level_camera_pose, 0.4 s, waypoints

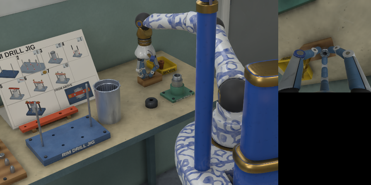R -11 936 1800, 0 100 0, -98 0 18, 23, tips 0 -19 146, 17 9 146, -17 10 146. Base. Camera 982, -2 50 87, 100 5 0
R497734700500600500402500518023t500500500i500500500m500500500 B500500500

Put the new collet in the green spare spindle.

R497721700500600500402500518008t500509496i488493495m511493494
